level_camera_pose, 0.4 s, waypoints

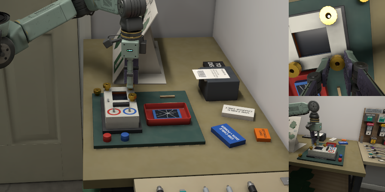R -27 669 1369, 0 100 0, 7 0 100, 23. Camera 767, 1 47 88, 100 -2 0
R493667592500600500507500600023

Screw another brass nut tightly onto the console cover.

R493667592500600500561500579000
